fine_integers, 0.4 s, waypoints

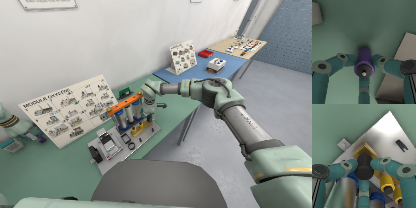R 520 76 941, 4 8 -100, -89 45 0, 24, tips 0 -19 146, 18 10 146, -18 11 146. L 356 724 912, 0 0 -100, 100 2 0, 26, tips 0 22 146, 18 -10 147, -19 -10 146. Base. Camera 108 9 1490, 70 4 -72, 5 -100 0
52042,7614,94064,-16115,26112,685,2449,0,-1940,14578,1774,964,14556,-1834,1053,14647,35597,72387,91220,-22003,-22423,-9,2640,0,2154,14602,1785,-1031,14657,-1878,-1037,14604,0,0,0

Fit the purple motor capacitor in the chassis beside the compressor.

52026,7599,94105,-2576,30814,1135,946,0,-1177,14268,775,473,14106,-770,399,14083,35602,72379,91226,-22001,-22421,-13,1187,100,954,14056,447,-22,13947,-759,-461,14106,-3,9,-2
